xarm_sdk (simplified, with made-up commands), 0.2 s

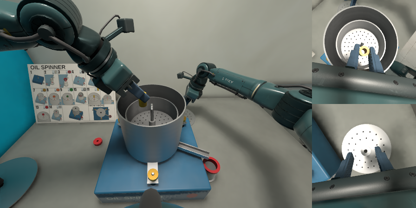R 624 -158 86, 11 33 -94, 95 -31 0, 50. L 394 26 308, 30 -51 -81, -87 -50 0, 21. Base. Head -2 38. Camera 116 -3 494, 79 -3 -62, -3 -100 0
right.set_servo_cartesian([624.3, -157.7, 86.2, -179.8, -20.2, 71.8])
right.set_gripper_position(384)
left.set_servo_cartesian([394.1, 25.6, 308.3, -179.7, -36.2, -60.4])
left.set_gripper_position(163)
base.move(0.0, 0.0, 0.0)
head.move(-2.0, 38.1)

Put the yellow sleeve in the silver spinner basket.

right.set_servo_cartesian([624.2, -157.7, 57.2, -179.8, -20.2, 69.8])
left.set_servo_cartesian([394.1, 25.8, 308.1, -179.8, -36.2, -60.5])
left.set_gripper_position(110)
head.move(-1.9, 38.1)
